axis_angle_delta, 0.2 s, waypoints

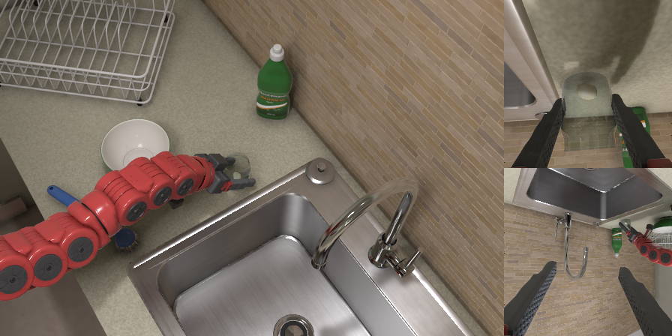R 647 90 1195, 12 92 -38, -99 15 5, 80. L 500 719 946, 41 59 -70, -82 58 0, 58. Camera 679 31 2101, -11 52 -85, 97 25 2

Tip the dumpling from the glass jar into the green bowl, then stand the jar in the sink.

right position: 0.0 -0.1 0.0; rotation: 0.73 -0.67 -0.10 0.1
left position: 0.0 0.0 5.7; rotation: -0.54 -0.82 -0.22 0.4; gripper: 4.8
